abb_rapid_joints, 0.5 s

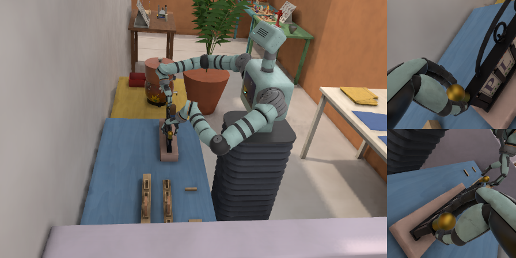R joints 51 60 -51 75 142 -96 -59, 468 -287 176, 0 0 -100, -24 97 0, 33, tips 12 16 104, 18 62 106, 4 62 105. L joints 54 34 -59 106 59 -92 87, 472 35 176, -1 -1 -100, -96 28 0, 34, tips 12 -16 105, 17 -62 106, 3 -62 105. Torso joints 365. Base. Camera 595 1384 1113, -15 -82 -55, -99 12 9
T_ROB_R: MoveAbsJ [50.9,59.7,-51.4,75.0,142.1,-95.5,-58.7], vmax, fine, tool0;
T_ROB_R: g_MoveTo 32.9;
T_ROB_R: Set_thumb [12.5,16.4,104.3];
T_ROB_R: Set_index [17.8,61.7,105.6];
T_ROB_R: Set_middle [3.8,62.0,105.3];
T_ROB_L: MoveAbsJ [54.0,33.5,-59.5,105.7,58.9,-92.3,87.2], vmax, fine, tool0;
T_ROB_L: g_MoveTo 33.7;
T_ROB_L: Set_thumb [12.5,-15.9,104.6];
T_ROB_L: Set_index [17.4,-62.3,105.5];
T_ROB_L: Set_middle [3.3,-62.2,105.3];
Set_torso [365.0];
Set_base [0.0,0.0,0.0];

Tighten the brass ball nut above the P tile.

T_ROB_R: MoveAbsJ [63.4,46.3,-60.7,57.9,156.9,-138.6,-80.5], vmax, fine, tool0;
T_ROB_R: g_MoveTo 33.0;
T_ROB_R: Set_thumb [12.6,16.5,104.3];
T_ROB_L: MoveAbsJ [50.3,11.1,-49.8,92.2,72.9,-154.0,157.6], vmax, fine, tool0;
T_ROB_L: g_MoveTo 33.5;
T_ROB_L: Set_thumb [12.4,-16.0,104.6];
T_ROB_L: Set_index [17.3,-62.2,105.5];
T_ROB_L: Set_middle [3.3,-62.3,105.3];
Set_base [0.1,-0.1,0.0];
